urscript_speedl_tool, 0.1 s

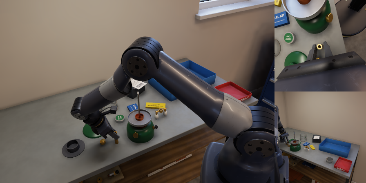R -137 651 613, 42 88 22, 46 0 -89, 25. Base. Camera 710, -3 57 82, 100 6 0

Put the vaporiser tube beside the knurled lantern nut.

speedl(in_tool([0.000, 0.000, 0.000, 0.00, 0.00, 0.00]), a=5)
rq_move(181)
set_base([0.000, 0.000, 0.00])
